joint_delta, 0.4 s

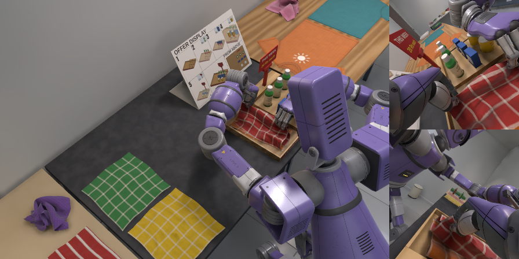R joints 107 60 -70 101 144 -75 -77, 432 -123 68, -16 44 -88, -30 83 47, 0, tips 17 50 123, 21 65 124, 4 55 126, -13 56 122. L joints 124 14 -74 71 90 -73 -15, 600 -59 76, -3 10 -99, -34 94 10, 0, tips 16 -43 122, 20 -57 125, 4 -55 124, -12 -52 122. Torso joints 273. Base. Camera -282 653 1256, 57 -29 -77, -48 -88 -3

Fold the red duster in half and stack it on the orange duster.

R503500502504500501506500t500517491i500493498m501491496r500500500 L502503502502501497500500t502484493i500513495m501504498r500499500 B500500500
